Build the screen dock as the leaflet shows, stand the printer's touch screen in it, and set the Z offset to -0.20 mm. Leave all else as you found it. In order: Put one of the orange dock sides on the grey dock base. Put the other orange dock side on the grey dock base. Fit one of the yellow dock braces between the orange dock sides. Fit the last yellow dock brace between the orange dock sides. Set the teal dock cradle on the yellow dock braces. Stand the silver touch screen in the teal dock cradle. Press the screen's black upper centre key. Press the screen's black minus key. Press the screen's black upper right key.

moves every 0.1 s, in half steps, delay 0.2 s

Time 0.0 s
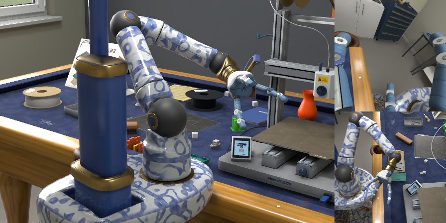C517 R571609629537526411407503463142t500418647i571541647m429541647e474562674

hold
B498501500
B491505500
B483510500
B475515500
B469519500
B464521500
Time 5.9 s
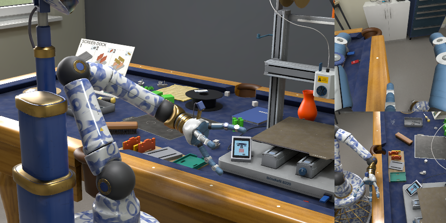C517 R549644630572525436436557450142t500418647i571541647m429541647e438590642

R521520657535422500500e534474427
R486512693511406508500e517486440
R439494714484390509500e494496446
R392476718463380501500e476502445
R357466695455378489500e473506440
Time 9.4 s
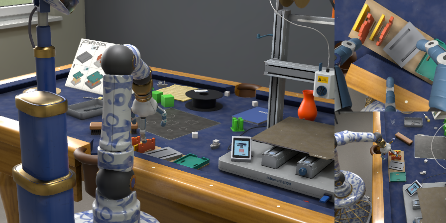C517 R488663728507591541578520441104t500437647i550529647m450529647e472579624

R502522535477500504500t500508500i490495500m510495500
R501522537477500504500t500509500i490494500m510494500
R501524537477500506500t500508500i490494500m510494500
R499522536477500506500t500508500i489494500m511494500
R499522536477500504500t500511500i489494500m511494500
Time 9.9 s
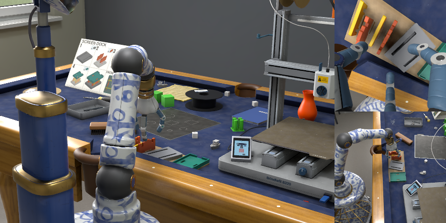C517 R488669737503598519578510438074t500449647i537521647m463521647e477585645

R500520531479500502500t500512500i490494500m510494500
R502516523483500503500t500512500i495497500m505497500
R500508512t500513499i496498499m504498499
Rt500504499i495497498m505497498
R500500500500500500500t500513496i482489492m518489492
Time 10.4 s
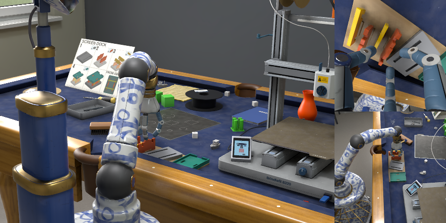C517 R488675744500600500577500437044t500465647i524514647m476514647e481596664

Rt500504500i499500500m501500500
hold
R500500500t500501502i506504504m494504504
R500512500t500503501i499499502m501499502
R500526498500502498500t500504500
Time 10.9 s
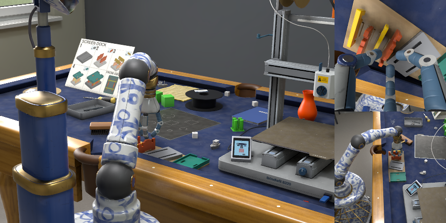C517 R488675745500600500577500437031t500474646i519511646m481511646e481597665

R498530498t500505500i496497500m504497500
R498526500t500505500i495497500m505497500
R500516500t500505500i495497500m505497500
R500506500502500500500t500505500i495497500m505497500
Rt500505500i495497500m505497500
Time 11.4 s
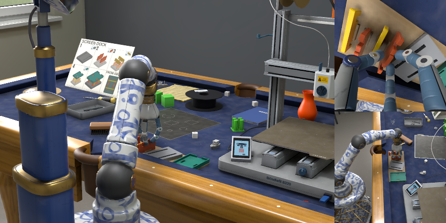C517 R488681744500600500577499436020t500480647i515509647m485509647e481598666

R500498500t500505500i495497500m505497500
Rt500501500i495497500m505497500
Ri499499499m506496499
Rt500503499i496498498m506496498
Rt500517492i482489488m517490488
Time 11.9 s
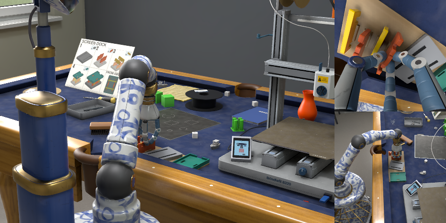C517 R488681745500600500577500436009t500484647i510506648m491506648e481598666

Rt500527484i470482475m529483474
Rt500533477i465479464m535478462
Ri467479466m534479464
Rt500531479i467479466
Ri467479466
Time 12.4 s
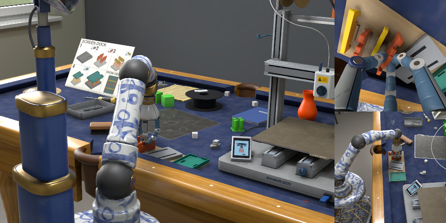C517 R488681745500600500577500436002t500487646i505505645m495505646e481598666

R500496500
R500482500
R503468496
R517464483500506500500
R535470466500514500500
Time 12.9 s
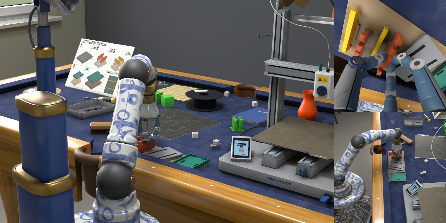C517 R488679745500600500577500436002t500487646i505505645m495505646e481598665

R552484451500520500500
R559498444498522500500
R557504446498522500500
R550504452500518500500
R537504464500514500500
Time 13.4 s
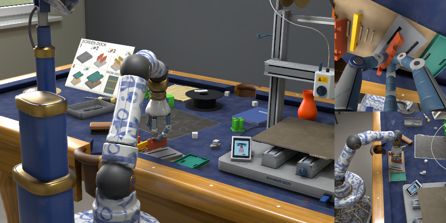C517 R499675734500600500567500425002t500487646i505505645m495505646e482592657

R525502476498510500500
R512502488498506500500
hold
hold
R500498500
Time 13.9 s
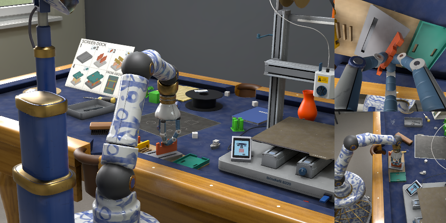C517 R507675727500600500559500419002t500487646i505505645m495505646e484589652

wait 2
R499504496502500502500
R500510492
R501512494502500502500
R500512498
R500514500
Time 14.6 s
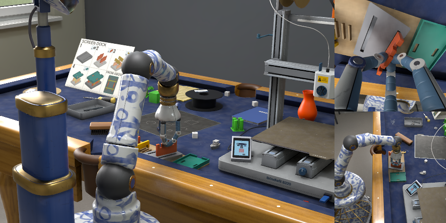C517 R507677726499600501559501419002t500487646i505505645m495505646e484589651

R500514500
R500514500
R500514498
Rm533479465
hold
